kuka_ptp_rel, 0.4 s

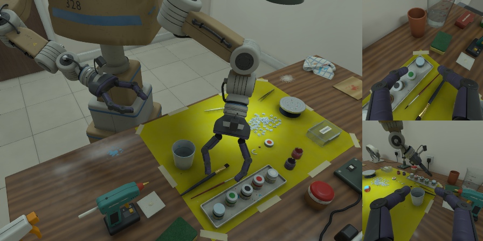R joints 67 -12 -94 63 -2 -4 157, 425 282 962, 26 94 -21, 97 -26 1, 48, tips 0 -33 146, 0 32 146. L joints 93 14 114 70 65 -35 -84, 537 551 870, 70 -3 -72, 0 -100 5, 59, tips 0 39 146, 0 -37 147. Torso joints 473. Camera 923 525 1396, -71 -16 -68, -23 97 1

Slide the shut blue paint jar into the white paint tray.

R: PTP_REL {A1 0.00, A2 0.07, A3 0.00, A4 0.11, A5 0.02, A6 -0.03, A7 -0.01}
R: GRIP(48.2)
L: PTP_REL {A1 0.23, A2 -0.23, A3 -0.12, A4 0.62, A5 0.25, A6 -0.02, A7 0.00}
L: GRIP(59.7)
